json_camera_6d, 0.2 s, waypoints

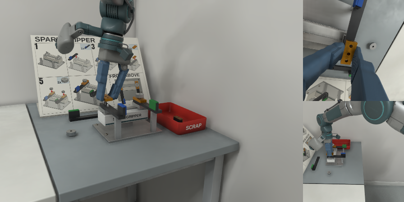R -141 -14 701, -19 97 17, -83 -7 -55, 20. Base. Camera 280, 3 -96 -26
{"arm": {"position": [-0.141, -0.014, 0.701], "rotation": [0.516, 0.245, -0.821, -0.834, -0.074, -0.547], "gripper": 0.020}, "base": [0.000, 0.000, 0.000]}

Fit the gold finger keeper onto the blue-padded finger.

{"arm": {"position": [-0.141, -0.012, 0.702], "rotation": [0.517, 0.243, -0.821, -0.834, -0.075, -0.547], "gripper": 0.013}, "base": [0.000, 0.000, 0.000]}
